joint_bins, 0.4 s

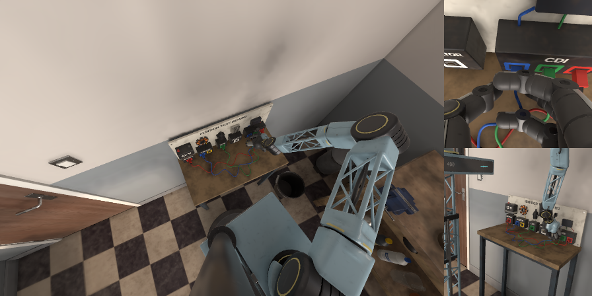R joints -19 83 33 103 -2 -24 29, 463 580 58, 10 61 -79, 99 -16 0, 31, tips 0 -36 175, 30 -19 145, 0 19 178, -30 -18 147. Torso joints 854. Base. Head 56 66. Camera -27 253 1132, 22 34 -91, 83 -56 0

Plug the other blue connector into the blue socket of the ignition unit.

128 128 128 128 128 128 128 34 128 129 128 128 128 128 128 127 128 128 128 128 128 128 128 128 128 128
